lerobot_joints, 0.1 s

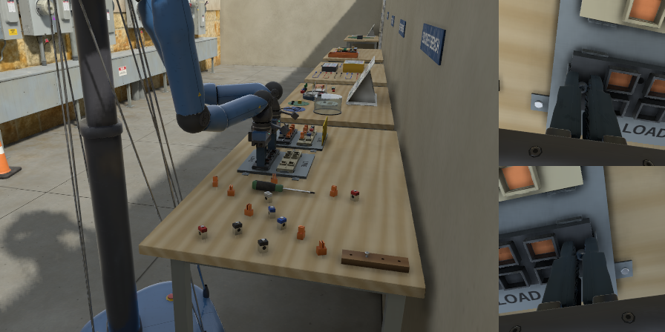R joints -30 4 92 0 -96 -115, 410 -29 36, 0 0 -100, -58 -82 0, 9. L joints -11 14 78 0 -93 157, 517 126 36, 0 0 -100, -57 -82 0, 9. Torso joints 818. Base. Camera -138 -1402 564, 32 88 -34, 94 -34 0
{"right_j1.pos": -29.6, "right_j2.pos": 3.8, "right_j3.pos": 92.2, "right_j4.pos": -0.1, "right_j5.pos": -96.3, "right_j6.pos": -115.2, "right_grip.pos": 10, "left_j1.pos": -11.4, "left_j2.pos": 14.5, "left_j3.pos": 78.4, "left_j4.pos": 0.2, "left_j5.pos": -92.7, "left_j6.pos": 156.7, "left_grip.pos": 10, "t1.pos": 818.3, "forward.pos": 0.0, "left.pos": 0.0, "turn_left.pos": 0.0}

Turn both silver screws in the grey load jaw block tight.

{"right_j1.pos": -29.6, "right_j2.pos": 4.1, "right_j3.pos": 91.8, "right_j4.pos": 0.0, "right_j5.pos": -96.2, "right_j6.pos": -92.7, "right_grip.pos": 0, "left_j1.pos": -11.4, "left_j2.pos": 14.6, "left_j3.pos": 77.9, "left_j4.pos": 0.2, "left_j5.pos": -92.5, "left_j6.pos": 134.1, "left_grip.pos": 0, "t1.pos": 818.3, "forward.pos": 0.1, "left.pos": -0.1, "turn_left.pos": 0.0}
